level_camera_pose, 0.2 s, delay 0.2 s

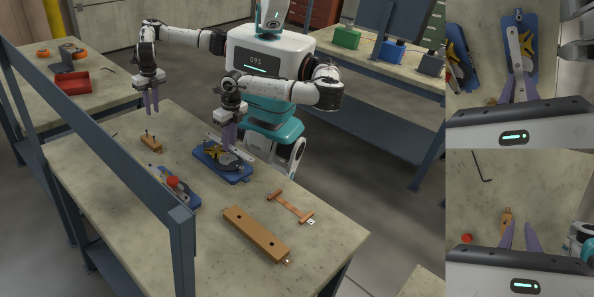R -270 734 1205, 0 100 0, 74 0 68, 27. L 48 742 985, 0 100 -1, 70 0 71, 23. Base. Camera 862, 2 61 79, 100 -3 0
R432683551500600500574500568027 L512686496500600499570500571023 B500500500

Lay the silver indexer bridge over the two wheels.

R433683551500600500574500568027 L506691507500600500574500568000
